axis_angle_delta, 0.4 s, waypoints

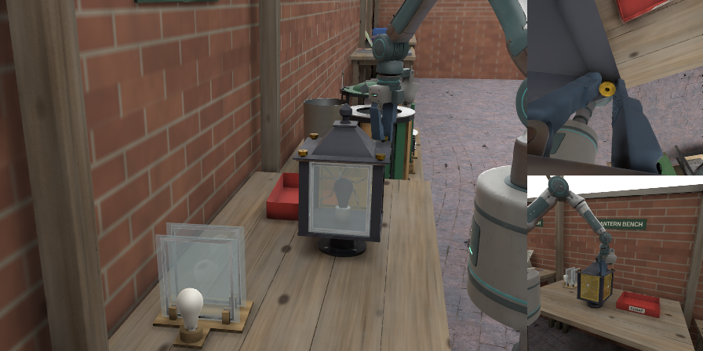R 430 -370 307, 0 0 -100, -47 -88 0, 23. Base. Camera 166 1273 684, 35 -89 -29, -93 -36 -1

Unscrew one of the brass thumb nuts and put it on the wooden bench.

position: 0.4 0.0 0.0; rotation: 0.00 0.00 1.00 25.4; gripper: 1.9
base: 0.0 0.0 0.0
